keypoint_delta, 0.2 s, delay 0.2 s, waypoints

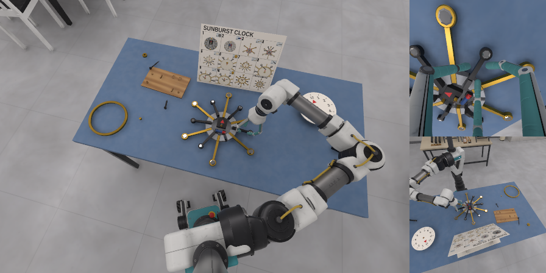R 203 894 381, -16 99 -1, -20 -4 -98, 37, tips 0 -24 199, 22 13 199, -23 13 200. Base. Camera 1753, 0 93 36, 100 0 0

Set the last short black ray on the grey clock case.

R593488477498501496500501505t500499500i500499500m500500500 B500500500
